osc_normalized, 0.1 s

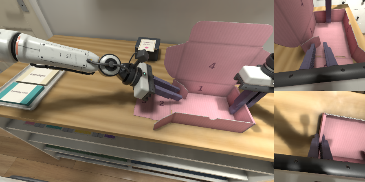R 443 -281 19, 1 0 -100, -2 100 0, 6. L 467 -77 37, 16 -86 -49, -98 -19 0, 26. Base. Head 10 48. Camera 147 14 381, 66 12 -74, 17 -98 0

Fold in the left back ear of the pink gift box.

[0.000, 0.000, 0.000, 0.000, 0.000, 0.000, 0.90, -0.063, 0.130, 0.007, 0.090, 0.012, -0.069, 0.59, 0.000, 0.000, 0.000, 0.000, 0.000]
